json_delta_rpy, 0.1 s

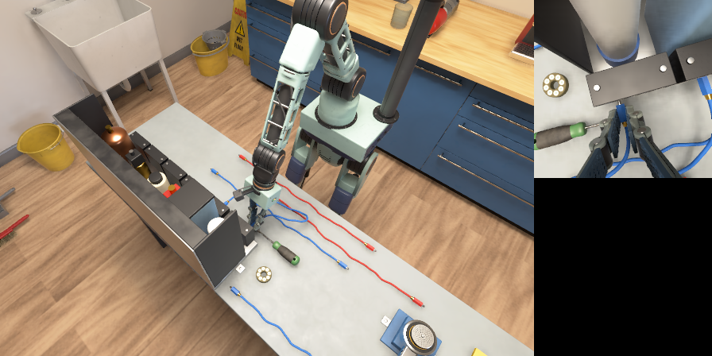R 487 21 68, 27 0 -96, -2 -100 0, 12. Base. Camera 791 365 976, -42 -39 -82, -66 75 -2

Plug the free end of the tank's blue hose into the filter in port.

{"arm": {"position": {"x": 4.5, "y": -0.3, "z": 1.2}, "rotation": {"roll": 0.5, "pitch": -0.3, "yaw": 0.5}, "grip": 0.00}}
